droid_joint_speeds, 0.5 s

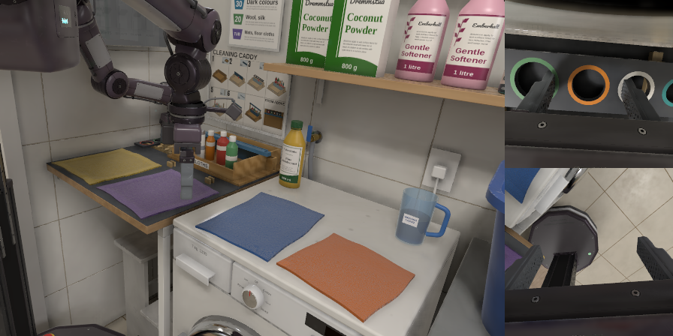R joints 95 56 -111 120 -74 -6 153, 384 -221 1044, 0 0 -100, 0 -100 0, 110. L joints 14 25 41 54 19 -78 64, 336 676 868, -14 17 -97, 77 64 0, 73. Torso joints 901. Base. Camera 367 -879 1321, 21 91 -35, 98 -19 8

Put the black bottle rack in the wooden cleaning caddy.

[0.00, 0.00, 0.00, 0.00, 0.00, 0.00, 0.00, 0.00, -0.04, -0.01, -0.02, 0.15, 0.04, -0.12, -0.02, 0.39, 0.000, 0.000, 0.000, 0.000]
